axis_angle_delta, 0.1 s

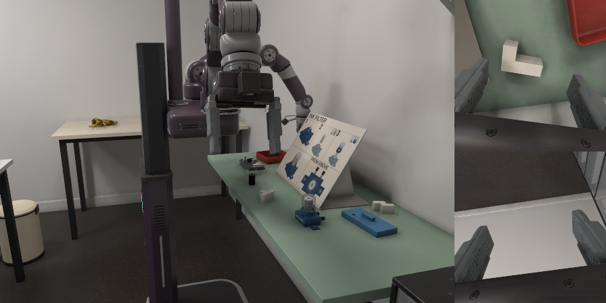R -34 -739 1145, -7 -38 -92, 100 -2 -6, 94. L 540 169 881, 0 0 -100, 35 94 0, 94. Base. Camera -210 -1278 1284, 25 94 -25, 97 -26 -1

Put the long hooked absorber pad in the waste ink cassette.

right position: 0.0 0.0 0.0; rotation: -0.03 -1.00 -0.09 0.1
left position: 0.8 -0.9 -0.9; rotation: 0.27 0.25 0.93 0.3; gripper: 9.1
base: 0.0 0.0 0.0
